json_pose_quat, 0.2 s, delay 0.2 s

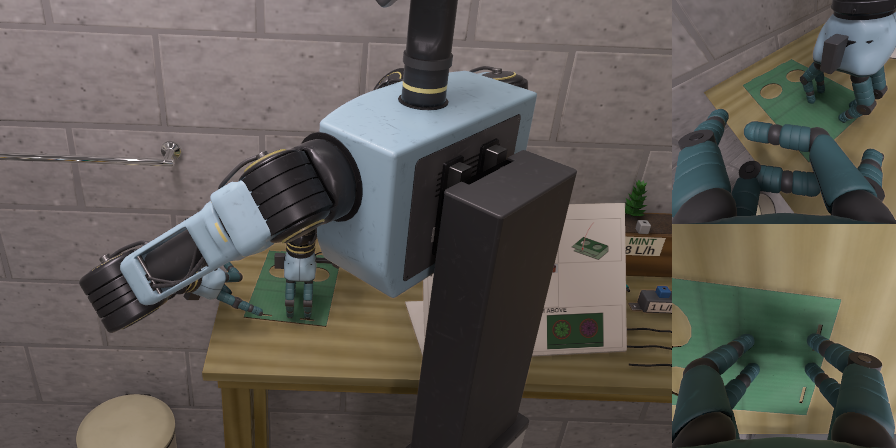R 371 -69 17, 0 0 -100, -71 71 0, 54, tips 19 -39 131, 19 32 131, -19 32 131, -19 -36 131. L 458 27 80, 8 -87 -49, -99 -1 -14, 25, tips 19 -25 104, 19 -66 131, -19 22 85, -19 92 115. Base. Camera -484 728 927, 59 -62 -52, -71 -71 4
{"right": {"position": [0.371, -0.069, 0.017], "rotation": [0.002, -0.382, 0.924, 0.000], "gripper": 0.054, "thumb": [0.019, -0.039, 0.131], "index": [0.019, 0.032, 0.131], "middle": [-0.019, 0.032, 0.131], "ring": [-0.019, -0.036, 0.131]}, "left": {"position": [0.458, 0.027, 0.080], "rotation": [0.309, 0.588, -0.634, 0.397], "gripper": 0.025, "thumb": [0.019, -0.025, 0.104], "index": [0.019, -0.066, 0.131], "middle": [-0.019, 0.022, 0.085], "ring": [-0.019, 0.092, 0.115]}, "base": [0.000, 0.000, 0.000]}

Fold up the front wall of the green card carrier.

{"right": {"position": [0.336, -0.054, 0.013], "rotation": [-0.001, -0.417, 0.909, -0.001], "gripper": 0.063, "thumb": [0.019, -0.041, 0.132], "index": [0.019, 0.039, 0.132], "middle": [-0.019, 0.040, 0.132], "ring": [-0.019, -0.039, 0.132]}, "left": {"position": [0.455, 0.030, 0.079], "rotation": [0.307, 0.592, -0.630, 0.399]}}
